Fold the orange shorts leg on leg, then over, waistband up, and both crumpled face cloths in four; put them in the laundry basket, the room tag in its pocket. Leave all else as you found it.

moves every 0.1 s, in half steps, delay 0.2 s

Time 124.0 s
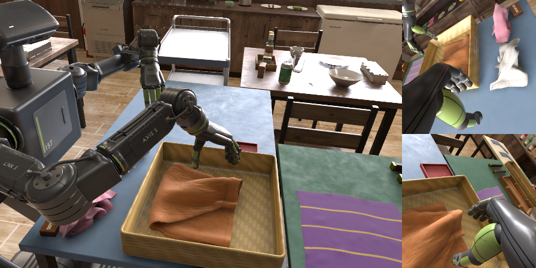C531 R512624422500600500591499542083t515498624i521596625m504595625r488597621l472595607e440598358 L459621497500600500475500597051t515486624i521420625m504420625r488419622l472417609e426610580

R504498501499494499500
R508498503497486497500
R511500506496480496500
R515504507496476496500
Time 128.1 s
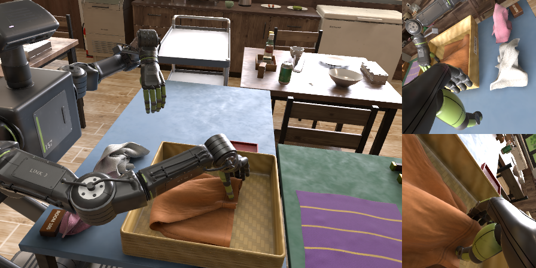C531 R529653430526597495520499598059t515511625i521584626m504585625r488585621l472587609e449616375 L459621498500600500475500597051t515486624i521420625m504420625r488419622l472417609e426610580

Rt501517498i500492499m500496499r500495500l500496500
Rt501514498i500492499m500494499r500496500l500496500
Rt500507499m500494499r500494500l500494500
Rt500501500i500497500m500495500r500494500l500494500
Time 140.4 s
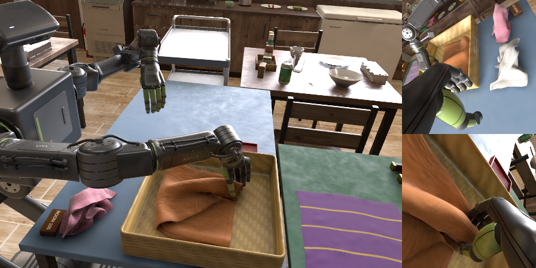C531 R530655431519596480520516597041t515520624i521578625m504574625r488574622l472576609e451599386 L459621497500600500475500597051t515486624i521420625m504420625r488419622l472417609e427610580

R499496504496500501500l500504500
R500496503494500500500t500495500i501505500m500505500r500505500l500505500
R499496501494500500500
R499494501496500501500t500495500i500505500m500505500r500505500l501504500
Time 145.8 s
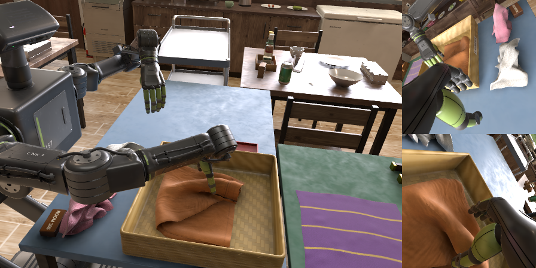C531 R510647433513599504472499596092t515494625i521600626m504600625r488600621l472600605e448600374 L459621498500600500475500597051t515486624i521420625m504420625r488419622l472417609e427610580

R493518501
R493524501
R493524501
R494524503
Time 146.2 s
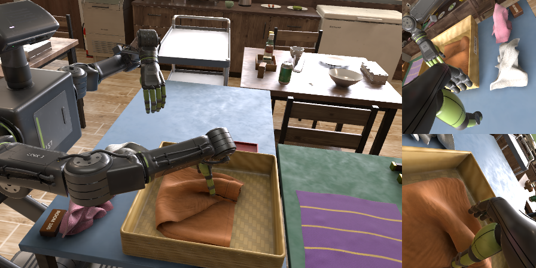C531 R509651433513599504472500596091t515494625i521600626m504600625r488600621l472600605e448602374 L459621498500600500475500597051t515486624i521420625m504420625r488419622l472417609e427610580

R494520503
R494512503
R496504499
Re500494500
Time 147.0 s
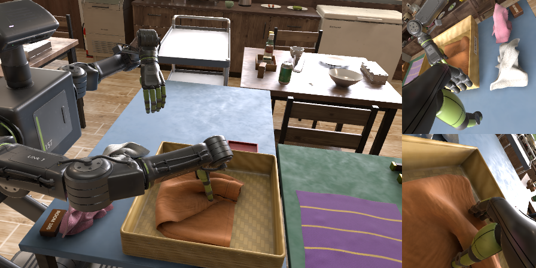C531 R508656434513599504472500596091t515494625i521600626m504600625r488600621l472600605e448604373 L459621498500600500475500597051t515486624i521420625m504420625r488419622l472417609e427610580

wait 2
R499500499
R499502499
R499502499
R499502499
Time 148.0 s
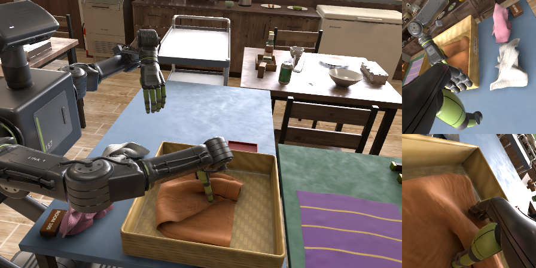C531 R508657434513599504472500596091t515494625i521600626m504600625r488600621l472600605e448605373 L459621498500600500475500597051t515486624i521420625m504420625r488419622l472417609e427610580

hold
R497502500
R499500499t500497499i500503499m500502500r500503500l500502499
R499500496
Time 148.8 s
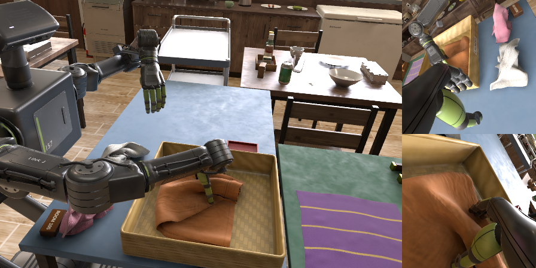C531 R509658433513599504472499596096t515490623i521604624m504604625r488605621l472603603e448606373 L459621498500600500475500597051t515486624i521420625m504420625r488419622l472417609e427610580

R499502493i500507498m500507498r500505498l500504497
R499502493t500496498i500506498m500506498
R499502493t500493496i500506497m500508496r500505497l500504497
R500502492i500505497m500506496r500504498
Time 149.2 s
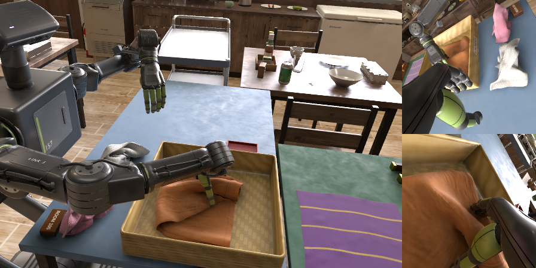C531 R509658432513599505472499596096t515486622i521613621m504610624r488610620l472605602e448606373 L459621497500600500475500597051t515486624i521420625m504420625r488419622l472417609e427610580

R501502493i500506496m500506495r500505497l500506496
R501502493t500497498i500509494m500503497
R499502493t500497498i500509493m500503498r500505496l499509493
R499502493t500496497i500508492r500504497l499507494
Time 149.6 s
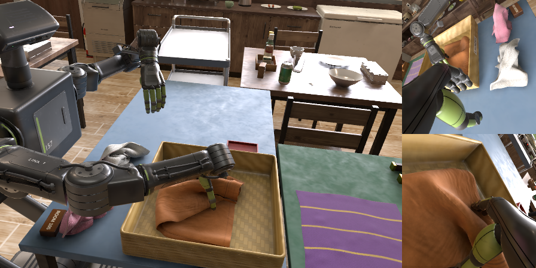C531 R510659431513599505472499596096t515480619i521616619m504618618r488615617l473608600e448607373 L459621498500600500475500597051t515486624i521420625m504420625r488419622l472417609e427610580

R499502493t500496498i501508491m500503498r500505496
R500502492t499495497i501508489r500504497l499504496
R500502492t500495497i500502497m500505496r500505496l499504496
R500500494t500495496i500498502m500504496r500504497
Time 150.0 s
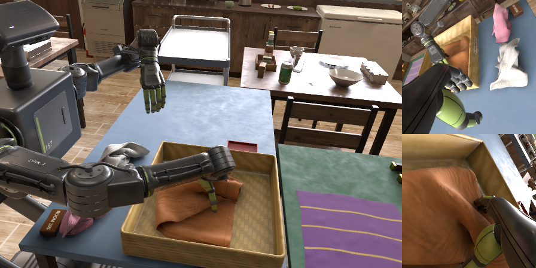C531 R510660430513599505472499596096t515475616i521625611m504621616r488621613l472614595e448607372 L459621498500600500475500597051t515486624i521420625m504420625r488419622l472417609e427610580

R500502494t501494495i500499502m500506494r500505496l498508492
R501502493r500504497
R500504492t500495495i500504497m500505496r500505495
R500504492r500504497l499504495
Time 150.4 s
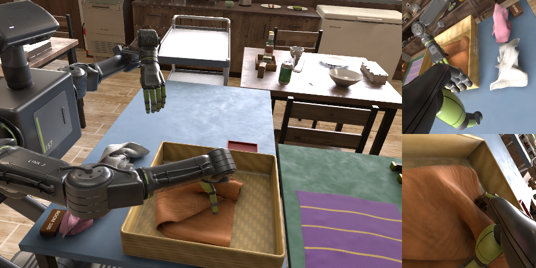C531 R510661428513599504472499596096t515468611i521627610m504627611r487626608l471618591e448608372 L459621498500600500475500597051t515486624i521420625m504420625r488419622l472417609e427610580

R500506494l499504495
Ri500500499
R499500499
hold
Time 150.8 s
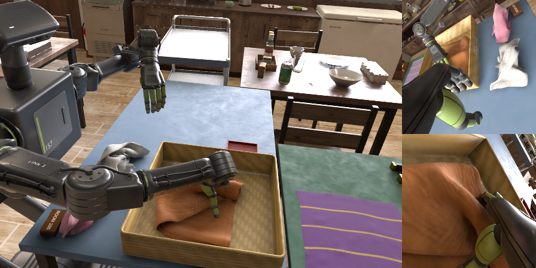C531 R511662427513599505472499596096t515464607i521631607m504631608r487631605l470623586e448609372 L459621497500600500475500597051t515486624i521420625m504420625r488419622l472417609e427610580

hold
hold
Ri500499501
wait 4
Ri500499501
Ri500498502m500499501r500499500l500500499
R499494499497500497500
R497490500494500497500t500502502i500497503m500497503r500498502l500500501
R496482501489500497500t500503502i500498501m500499500r500494505l501497503
R496476504484500496500t500502502i500497503m500497502r500498502l500499501
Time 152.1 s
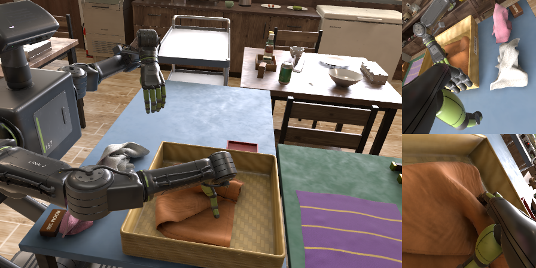C531 R511662427514599503472501596096t515464607i521629608m504630608r487630605l470623586e448608372 L459621497500600500475500597051t515486624i521420625m504420625r488419622l472417609e427610580

R494474506483500494500t500501500i500498501m500499500r500494505l501496504
R494478506483502494500t500503502i500497502m500498501l501498503
R496482507487500496500t500503503i500495504m500496504
R496486507t500505505r500496503l501498503
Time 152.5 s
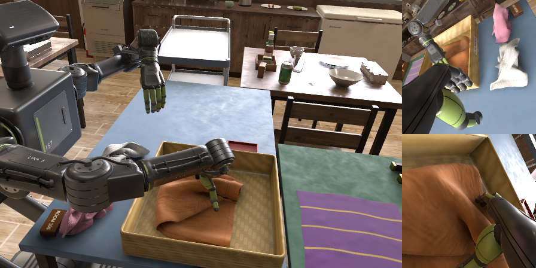C531 R510657428517598493472512595096t515466608i521626610m504628610r488625610l471620589e448602373 L459621498500600500475500597051t515486624i521420625m504420625r488419622l472417609e427610580

R494490508497498500500t500503503i500496504m500496504l501497503
R494492508t500505504i500495504m500495504r500495504l500495504
R494492508497500500500t500506504i500494504m500495504r500496503l500496503
R494492508t500503502i500493504m500495503r500495504l500495504
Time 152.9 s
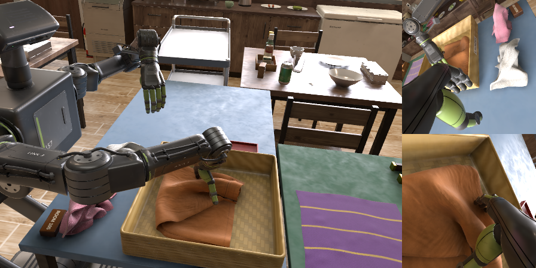C531 R510655430519597488471517594096t515472613i521621615m504623614r488620613l472616593e448600375 L459621497500600500475500597051t515486624i521420625m504420625r488419622l472417609e427610580

R496492510499498499500t500507504i500494504m500495504r500495503
R496494510499498499500t500504502i500495503m500495503r500494503l499497502
R496494510t500508504i500495503m500495503r500495503
R496494510499500499500t500504502i500495503m500495503r500495503l499497502
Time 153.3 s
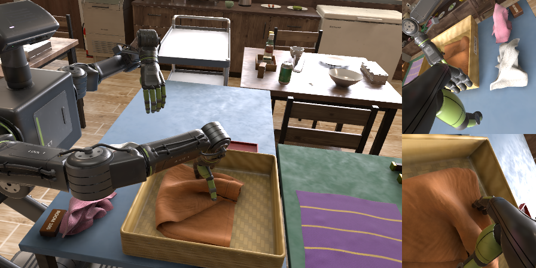C531 R509654432519597486471519594096t515478618i521614620m504617619r488614618l473608599e449599376 L459621498500600500475500597051t515486624i521420625m504420625r488419622l472417609e427610580

R496494510499498499500t500507504i500495503m500495503r500495502
R494494508497498500500t500508504i500495503m500492504r500494501l500498501
R496496507t500504502i500494502m500495503r500495501
R496496504499500499500t500505502i500495502m500495502r500494501l500498501
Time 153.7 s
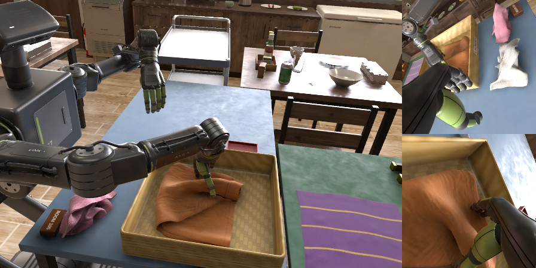C531 R509653434520597485470520593096t515485622i521608623m504610623r488607621l472603603e449598378 L459621498500600500475500597051t515486624i521420625m504420625r488419622l472417609e427610580

R497496503499498499500i500495501m500495501
R499496501m500495500r500496500l499500500
R499498501503500500500t500504500i500499499m500496499e500494503
R499500499511500503500m500496499
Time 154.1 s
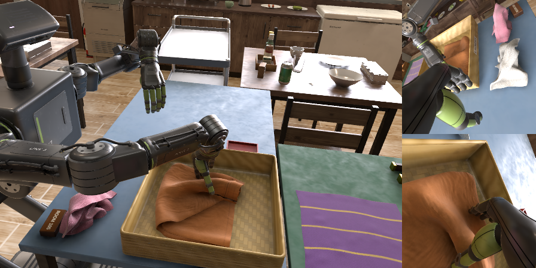C531 R508653435520597484469522593094t515491624i521598626m504603626r488601622l473598605e449598379 L459621497500600500475500597051t515486624i521420625m504420625r488419622l472417609e427610580

R497502494517500506500i501504498
R499508493521500507500t500501500m500499500
R500508492523500506500i501507498
R499510493521500507500i500504498
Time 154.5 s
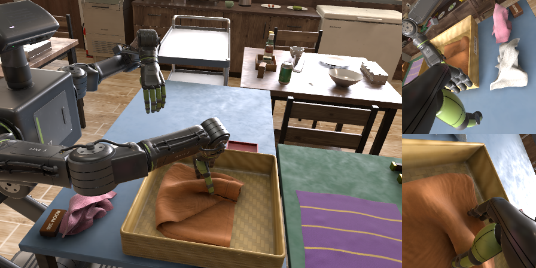C531 R508653435517598492469513594087t515495624i521595627m504599625r488599622l472597606e449601376 L459621498500600500475500597051t515486624i521420625m504420625r488419622l472417609e427610580

R500508494514500506500i500504498
R500504497508500503500i500504498
R499500499i500504498
R497498497503500500500
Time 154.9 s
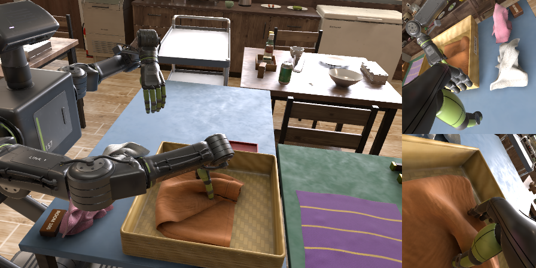C531 R508656435513599505469499595087t515495624i521595627m504599625r488599622l472597606e449606375 L459621497500600500475500597051t515486624i521420625m504420625r488419622l472417609e427610580

hold
hold
hold
R500500500
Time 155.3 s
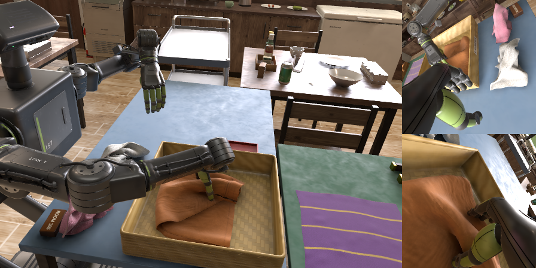C531 R508656435513599507469497595087t515495624i521595627m504599625r488599622l472597606e448606374 L459621497500600500475500597051t515486624i521420625m504420625r488419622l472417609e427610580

R500504500
R499506499
R499504499
R499504499
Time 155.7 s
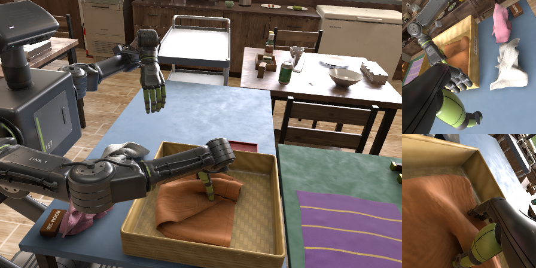C531 R509657435513599507469497595087t515495624i521595627m504599625r488599622l472597606e449607374 L459621498500600500475500597051t515486624i521420625m504420625r488419622l472417609e427610580

R499506499i500505498
R499506499i501506497
R500504500i501507496
R500504500i501508495
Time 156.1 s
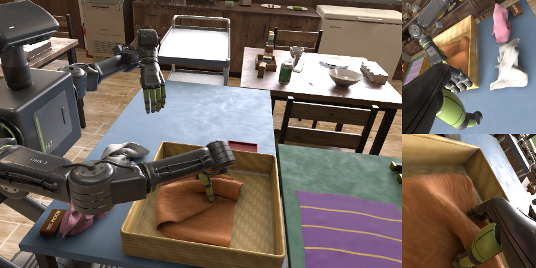C531 R509658435513599507469497595087t515495624i521596627m504599625r488599622l472597606e449608375 L459621497500600500475500597051t515486624i521420625m504420625r488419622l472417609e427610580

Ri501507495
R499502499i500504496
R497504500i500501499
Ri500497501m500499501
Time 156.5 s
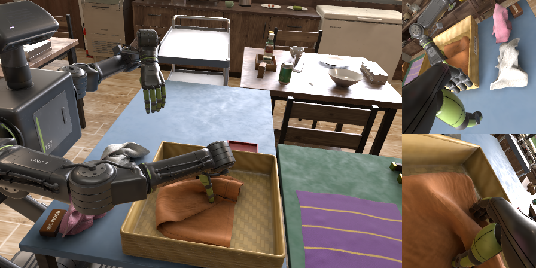C531 R509659435513599507469497595091t515495624i522604622m504599625r488599622l472598606e449608375 L459621498500600500475500597051t515486624i521420625m504420625r488419622l472417609e427610580

Ri500494503
Rt501501501i500494504
hold
R500504497
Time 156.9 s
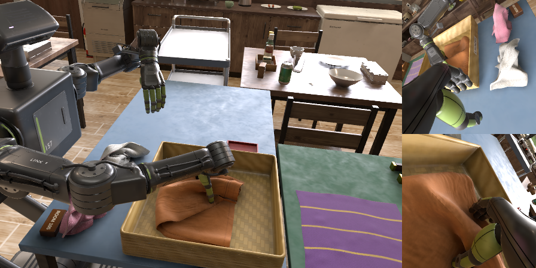C531 R509659435513599507469497595090t515494624i521600624m504598626r488599622l472598606e449608375 L459621498500600500475500597051t515486624i521420625m504420625r488419622l472417609e427610580

Rm500501500
Rr500497500l500499500
Rt500506501i499495501m500499500r500494500l500496502
R499504496500500500500t500510502i499493502m500498500l500497501
R500504494t500507501i499495501m500499500r500498500l500501500
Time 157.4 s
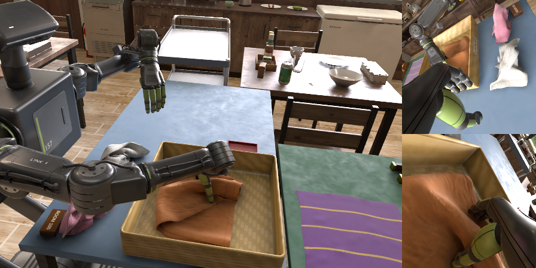C531 R509659435513599507469497595089t515495625i522599625m504598626r488598622l473596607e449608375 L459621498500600500475500597051t515486624i521420625m504420625r488419622l472417609e427610580

R501506493t500500501i500500501m500503500r500505500l499506498
R501506493t500493499i500505500m500506500r500509500l500507497
R500506492t500492498i500505499m500506500r500508500l499508496
R500506492t500489497i500507498m500508500r500507500l500507497
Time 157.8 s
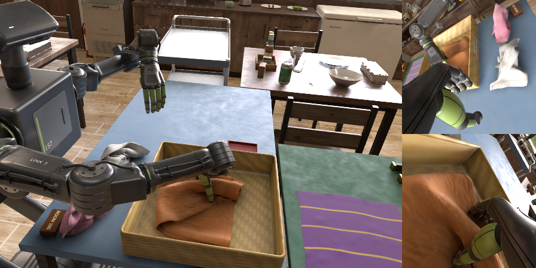C531 R509658435513599508469497595086t515498626i521599626m504599626r488597622l472596606e449608375 L459621498500600500475500597051t515486624i521420625m504420625r488419622l472417609e427610580

R500506492t501489497i501507498m500507500r500505500
R500506492t501488496i501509497m500508498r500505499l500505497
R500506492t501492497i501506498r500502499l500502499
R500506492t501492495i501508495m500507496r500504498l500504497
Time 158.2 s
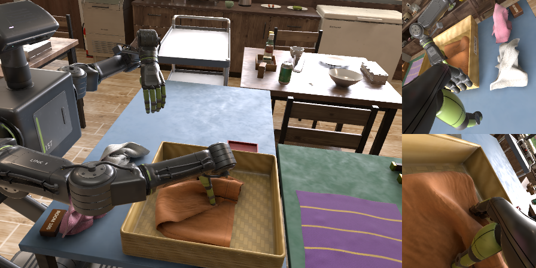C531 R510659434513599508469497595096t514487623i521606624m504607626r488607622l472604602e449609375 L459621497500600500475500597051t515486624i521420625m504420625r488419622l472417609e427610580

R499506493i501505496
R499508493t501493494i501510493m501507495r500505497l500504497
R500508494t500495497i501504496m501503498r500501499
R501506493t502492494i500505494m501506496r500505497l500504497
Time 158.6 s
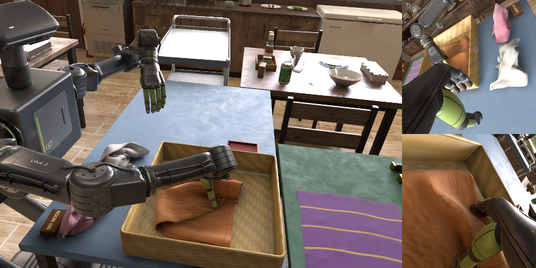C531 R510660432513599508469497595096t515478619i521613621m504614622r488611620l473606601e449609374 L459621497500600500475500597051t515486624i521420625m504420625r488419622l472417609e427610580

R500504492t500496497i500503496m500505496r500506496l499509493
R500506492i500504497m500502499l499507495
R500506494t499507504i500499502m500497502r500497502l499501499
R500504494t500513506i499494504m500493503
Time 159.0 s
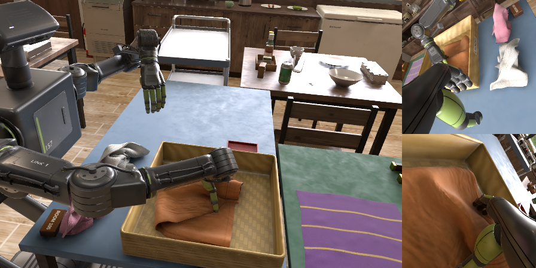C531 R511661431513599507469497595096t516471613i521620614m504620617r488617616l473611598e449610375 L459621498500600500475500597051t515486624i521420625m504420625r488419622l472417609e427610580

R501506493t500516507i499491505m500492503
R500508492t500510504i500494502m500495501r500499500l500501499
R500510492t500499500i500501499m500502498r500505496l499506495
R501512490t501492496i500507496m500508495r500510492l499510492
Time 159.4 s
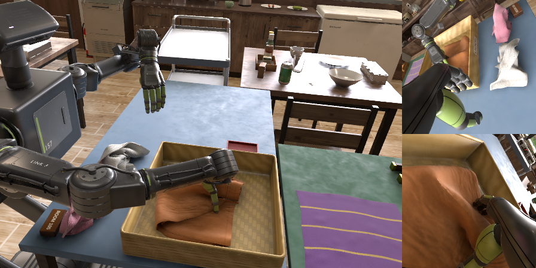C531 R511661430513599508469497595096t515478617i521617616m504617619r488614618l472610598e449610375 L459621498500600500475500597051t515486624i521420625m504420625r488419622l472417609e427610580

R501510490i500505498m500506497r500508494l500507494
R501508490t501489490i501509493m500510492r500509493l499508492
R500508492t501493493i501505496m501506495r500504498l499503497
R500506492t500492490i501509492m501510491r500507494l498505494
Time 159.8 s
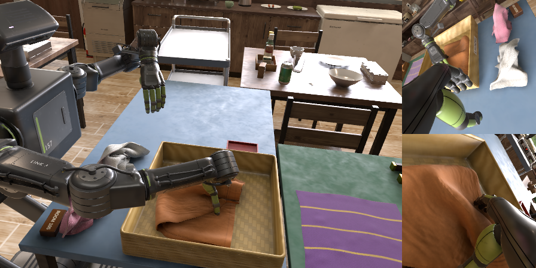C531 R511662429513599507469497595096t515472614i521623613m504623615r488623611l471619590e449610375 L459621498500600500475500597051t515486624i521420625m504420625r488419622l472417609e427610580

R500504494i500507494m501507493
R499502496t501496495i500505495m500506494
Rt502497497m500499501
Rm500497503
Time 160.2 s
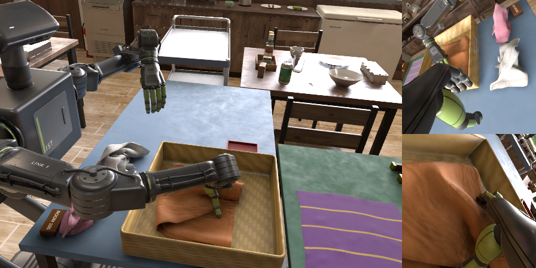C531 R512663428512599507469497595096t514464606i521633604m504634605r488630605l470623585e449611375 L459621497500600500475500597051t515486624i521420625m504420625r488419622l472417609e427610580

Ri500498502m500496504
Ri500497503
Rt501499500i500496504r500498502l501500500
R499494499t501500501i500496504m500498502r500499501l500501499
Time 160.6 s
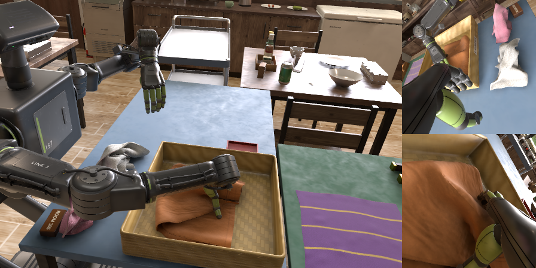C531 R512663428513599507469497595096t515463605i521633604m504632607r488631604l470624585e449611375 L459621498500600500475500597051t515486624i521420625m504420625r488419622l472417609e427610580

R499490496t500503504i500494505m500495504r500497503l500499501
R499480496501500499500t500504503i500497502m500498501r500495504l501497504
R497470494500500497500t500508506i500495503m500497501r500495505
R497462494t500512507i500494503m500497501r500496503l501497503
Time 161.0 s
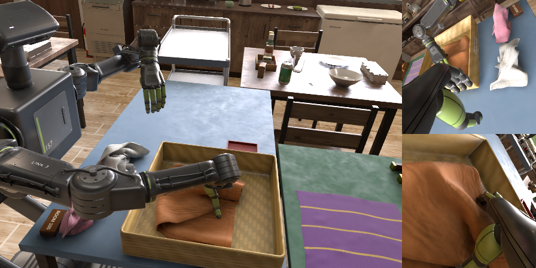C531 R512662428512599507469497595096t516464607i521628609m504628610r488629606l470623586e449610374 L459621498500600500475500597051t515486624i521420625m504420625r488419622l472417609e427610580

R499456493500500497500t500509506i500495503l501498502
R499460493t500499501i500498503m500497504r500496503l501497503
R499464493500500497500t500499501i500496504m500494506r500495504
R499474493500500497500t500500501i500500501m500499502r500498502
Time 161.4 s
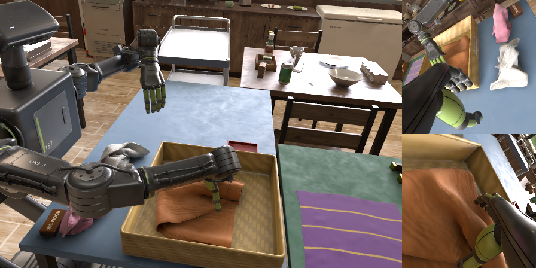C531 R512654426514599507469498595096t516475614i521622612m504625611r488624610l471619590e448607373 L459621498500600500475500597051t515486624i521420625m504420625r488419622l472417609e427610580

R497480491501498496500i500499500r500498502l500498502
R497484491i500496503m500495504r499495504l500496503
R499486493503500497500t499502502i500493506m500491507l500493506
R500488494503500497500t500509505i500490507m500488508r500493504l500496503e493490493
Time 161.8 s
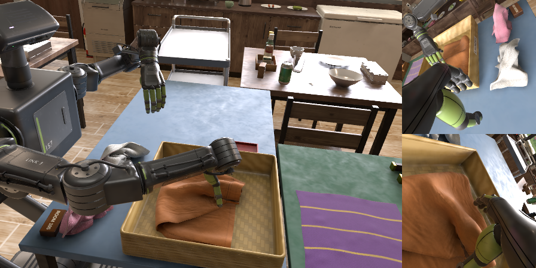C531 R512649425517598508468498595096t516475616i521621614m504623614r488620614l472617593e447605371 L459621498500600500475500597051t515486624i521420625m504420625r488419622l472417609e427610580

R499490493501500496500t500505503i501500500m500500499r500497501l500498502
R499490493501500496500t500499498i500499500m500498501r500496502l500497502
R499490493t500504502i500495503m500495503r500495503l500494504
R499490493503498497500t500508504i500489506m500489505l500495504
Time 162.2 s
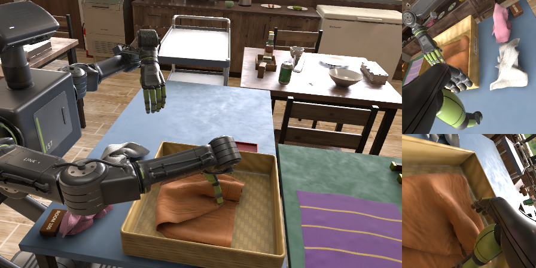C531 R512647424519598509468497595096t515481619i521614619m504615620r487613618l472612597e446603369 L459621498500600500475500597051t515486624i521420625m504420625r488419622l472417609e427610580

R499490493501498496500i500488506m500488504r500492502l500495504
R499492493501500496500t500506503i500494503m500496502
R499490493501500496500t500509502i500495501m500495500r500492501l501494504
R499492493503500497500t500509502i500495501m500495500r500494500l500497502
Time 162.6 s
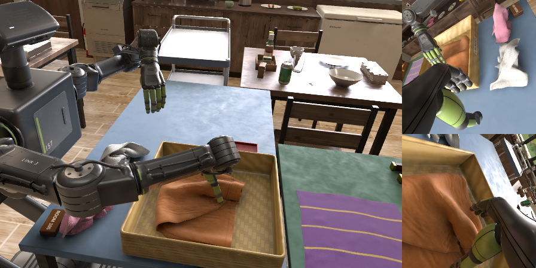C531 R513645423521597510467497594096t515487622i521604625m504604625r487606621l472605602e446603368 L459621497500600500475500597051t515486624i521420625m504420625r488419622l472417609e427610580

R499492493503498497500t500508501i500494500r500495500l500495503
R499494493503498497500t500506500i500496499m500494500r500495500
R499492493501500496500i500496498m499495500r500495500l500495502
R499494493501500496500t500504500i500500499m499495500r500495500
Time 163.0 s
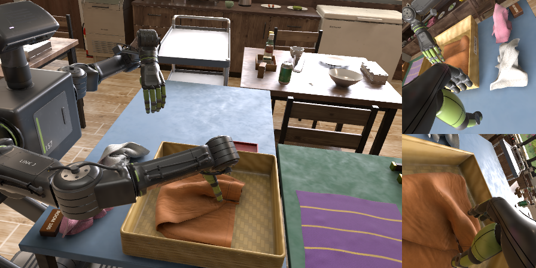C531 R513644422523596512466496594085t515497625i521595627m505599625r488598621l472600605e445603367 L459621497500600500475500597051t515486624i521420625m504420625r488419622l472417609e427610580

R499494493503500497500t500505500i500497500m500495500r500495500l500495502
R500494494503500497500t500505500i500495500m500495500r500495500l501494503
R500494494501500496500t500504500i500496500m500495500r500495500l501492502
R500496494501498496500t500504500i500496500m500495500r500495500l500493501
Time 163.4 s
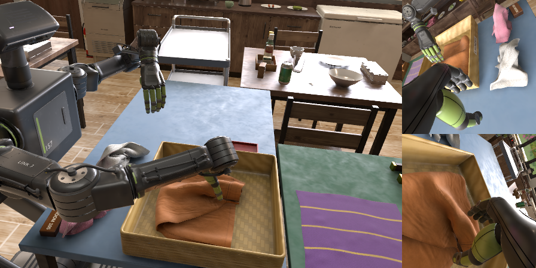C531 R513643420526596514466495594074t515503625i521592626m504592625r488592621l472594607e444603365 L459621497500600500475500597051t515486624i521420625m504420625r488419622l472417609e427610580

R499496493503498497500t500504500i500496500m500495500r500495500l500496500
R499496493503500497500t500504500i500496500m500495500r500495500l499501499
R500496492501500496500t500504500i500496500m500495500r500495500l499499498
R500498494501500496500t500504500i500495500m500495500r500495500l499498498
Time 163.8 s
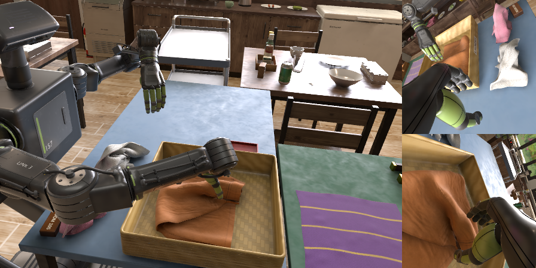C531 R514643420528595515465495594063t515508624i521586626m504586625r488585621l473583611e444603364 L459621498500600500475500597051t515486624i521420625m504420625r488419622l472417609e427610580

R499498496t500504500m500495500r500495500l499497498
R499498496501500499500t500504500i500495500m500495500
Rt500504500i500496500m500497500l500499500
Ri500498500m500499500
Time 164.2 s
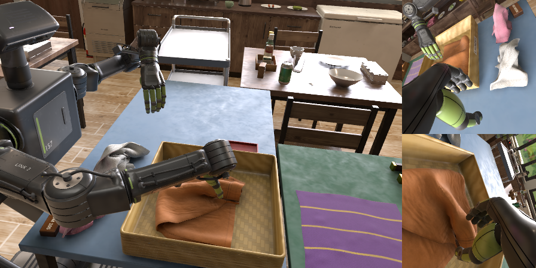C531 R514642419530594516465495594053t515512624i521581626m504580625r488579621l472580609e443604363 L459621497500600500475500597051t515486624i521420625m504420625r488419622l472417609e427610580

Rt500508499i500496499m500498499
Rt500501500i500499500m500499500
hold
hold
